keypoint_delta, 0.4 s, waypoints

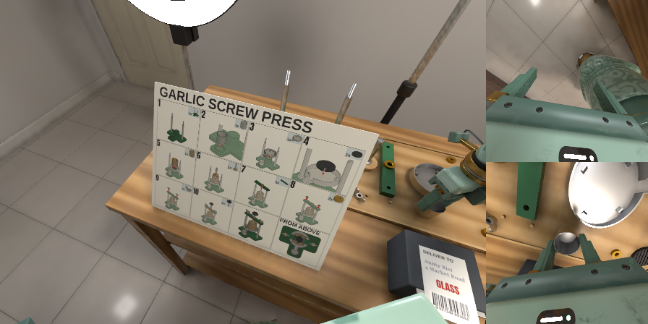R 444 451 241, 0 100 0, 98 0 18, 45. L -376 646 -63, 0 100 0, 97 0 23, 110. Base. Camera 1302, 0 78 63, 100 0 0

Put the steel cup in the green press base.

R494477504510499500490499498 B500500500
